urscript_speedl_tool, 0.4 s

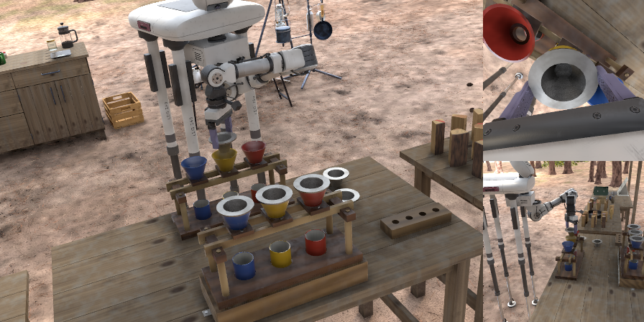R -151 711 1608, 0 100 -1, -42 -1 -91, 94. Base. Camera 1010, -5 45 89, 99 12 0

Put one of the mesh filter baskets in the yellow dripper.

speedl(in_tool([-0.006, -0.001, 0.080, 0.00, 0.00, 0.00]), a=5)
rq_move(42)
set_base([0.000, 0.000, 0.000])
